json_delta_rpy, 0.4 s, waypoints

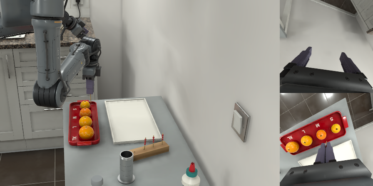R 249 -11 130, -2 4 -100, 51 86 3, 6. L 376 341 248, 73 18 -66, 2 96 28, 94. Base. Camera -244 -1402 854, 42 79 -45, 89 -46 3

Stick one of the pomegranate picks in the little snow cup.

{"right": {"position": {"x": -5.1, "y": 60.2, "z": -5.4}, "rotation": {"roll": 0.7, "pitch": 0.1, "yaw": 0.0}, "grip": 0.04}, "left": {"position": {"x": -0.2, "y": 0.3, "z": -0.2}}, "base": {"forward": -0.1, "left": -0.1, "turn_left": 0.0}}
